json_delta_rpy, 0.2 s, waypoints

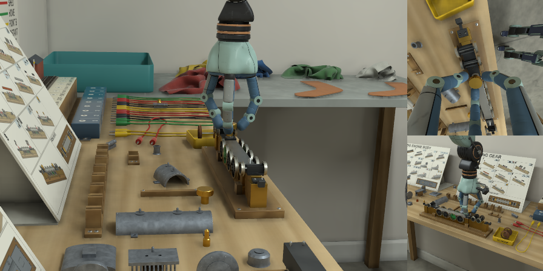R 405 23 83, 1 0 -100, -86 51 0, 30, tips 0 -23 146, 20 11 146, -20 11 147. Base. Camera 340 1053 304, 10 -97 -23, -99 -11 3

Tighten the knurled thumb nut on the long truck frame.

{"arm": {"position": {"x": 0.0, "y": -0.2, "z": 0.0}, "rotation": {"roll": 0.0, "pitch": 0.0, "yaw": 20.6}, "thumb": {"thumb_x": 0.0, "thumb_y": 0.2, "thumb_z": 0.0}, "index": {"index_x": 0.4, "index_y": -0.1, "index_z": 0.0}, "middle": {"middle_x": 0.8, "middle_y": -0.7, "middle_z": -0.1}}}
